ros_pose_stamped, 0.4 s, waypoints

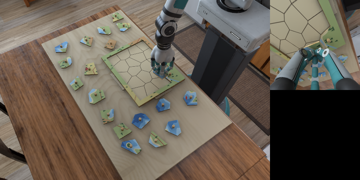R 453 10 92, 6 10 -99, -2 100 10, 8, tips 0 -10 147, 10 -3 147, 7 11 146, -7 11 147, -11 -3 147. Base. Camera 895 463 907, -29 -45 -85, -83 56 -1
pose: {position: {x: 0.4532, y: 0.0096, z: 0.0920}, orientation: {x: -0.008, y: 0.998, z: 0.048, w: 0.030}}
gripper: {position: 0.0078}
thumb: {thumb_x: 0.0000, thumb_y: -0.0101, thumb_z: 0.1468}
index: {index_x: 0.0105, index_y: -0.0031, index_z: 0.1470}
middle: {middle_x: 0.0073, middle_y: 0.0105, middle_z: 0.1463}
ring: {ring_x: -0.0071, ring_y: 0.0106, ring_z: 0.1470}
little: {little_x: -0.0113, little_y: -0.0029, little_z: 0.1471}
base: {forward: 0.0000, left: 0.0000, turn_left: 0.000}

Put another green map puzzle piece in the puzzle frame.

pose: {position: {x: 0.4015, y: -0.0432, z: 0.0715}, orientation: {x: -0.050, y: 0.998, z: 0.042, w: 0.023}}
gripper: {position: 0.0000}
thumb: {thumb_x: 0.0000, thumb_y: -0.0033, thumb_z: 0.1430}
index: {index_x: -0.0003, index_y: 0.0002, index_z: 0.1407}
middle: {middle_x: 0.0023, middle_y: 0.0042, middle_z: 0.1421}
ring: {ring_x: -0.0011, ring_y: 0.0014, ring_z: 0.1411}
little: {little_x: -0.0013, little_y: -0.0002, little_z: 0.1417}
base: {forward: 0.0007, left: 0.0000, turn_left: 0.000}
